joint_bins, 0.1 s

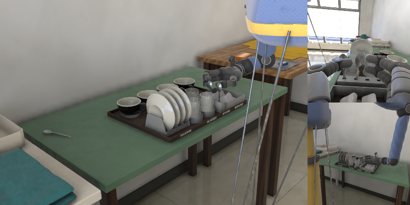R joints 11 76 -101 86 68 55 157, 319 -500 120, 49 87 -6, 87 -49 0, 30, tips 0 -27 158, 15 25 160, -15 26 161. Torso joints 918. Base. Camera 143 954 618, 27 -89 -37, -96 -27 -5

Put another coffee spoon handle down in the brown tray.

129 132 127 128 126 129 114 51 128 128 128 128 128 128 128 128 128 128 128 128 128
